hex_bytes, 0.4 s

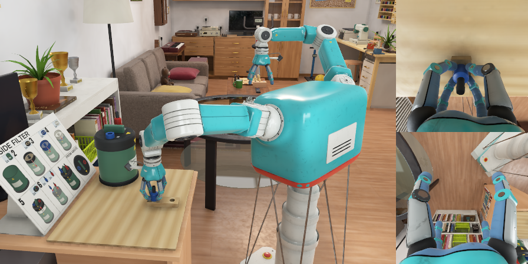R 304 366 1581, 0 100 0, -77 0 -64, 126, tips 0 -73 123, 72 0 123, 0 72 123, -72 0 123. L -157 641 987, 0 100 0, -63 0 78, 26, tips 0 18 123, 21 0 123, 0 -21 123, -18 0 123. Base. Camera 685, 0 38 93, 100 0 0

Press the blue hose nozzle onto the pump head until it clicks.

8008008008008008000008008008008008008008008008008008008008008087D0800800800F3E8006B17376298006C48009C86CC9818006CE800800800
